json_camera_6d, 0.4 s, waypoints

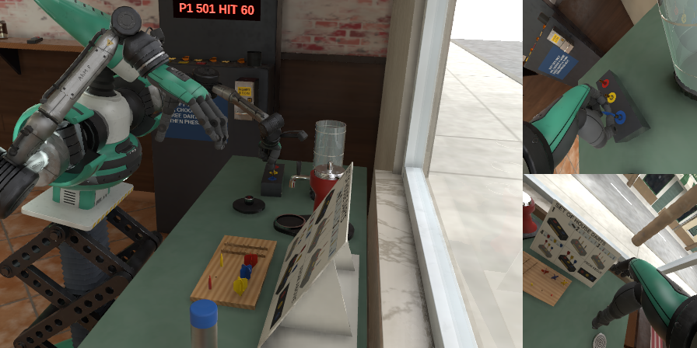R -131 -67 893, -2 93 36, 99 8 -14, 96, tips 15 -12 123, 21 106 124, 4 106 125, -13 107 122, -28 104 102. L 34 -9 1667, -13 92 37, -13 36 -93, 0, tips 18 -37 105, 19 -55 107, 6 -44 70, -10 -40 62, -21 -39 56. Base. Camera 669, 2 -93 -36
{"right": {"position": [-0.131, -0.067, 0.893], "rotation": [0.161, -0.356, 0.921, 0.987, 0.079, -0.142], "gripper": 0.096, "thumb": [0.015, -0.012, 0.123], "index": [0.021, 0.106, 0.124], "middle": [0.004, 0.106, 0.125], "ring": [-0.013, 0.107, 0.122], "little": [-0.028, 0.104, 0.102]}, "left": {"position": [0.034, -0.009, 1.667], "rotation": [0.984, 0.165, -0.071, -0.126, 0.356, -0.926], "gripper": 0.000, "thumb": [0.018, -0.037, 0.105], "index": [0.019, -0.055, 0.107], "middle": [0.006, -0.044, 0.070], "ring": [-0.010, -0.040, 0.062], "little": [-0.021, -0.039, 0.056]}, "base": [0.000, 0.000, 0.000]}

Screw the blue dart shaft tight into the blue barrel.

{"right": {"position": [-0.131, -0.067, 0.893], "rotation": [0.161, -0.356, 0.921, 0.987, 0.079, -0.142], "gripper": 0.096, "thumb": [0.015, -0.012, 0.123], "index": [0.021, 0.106, 0.124], "middle": [0.004, 0.106, 0.125], "ring": [-0.013, 0.107, 0.122], "little": [-0.028, 0.104, 0.102]}, "left": {"position": [0.037, -0.008, 1.671], "rotation": [0.592, 0.401, -0.699, -0.800, 0.192, -0.568], "gripper": 0.000, "thumb": [0.019, -0.045, 0.102], "index": [0.021, -0.046, 0.103], "middle": [0.006, -0.044, 0.066], "ring": [-0.010, -0.041, 0.058], "little": [-0.021, -0.040, 0.054]}, "base": [0.000, 0.000, 0.000]}
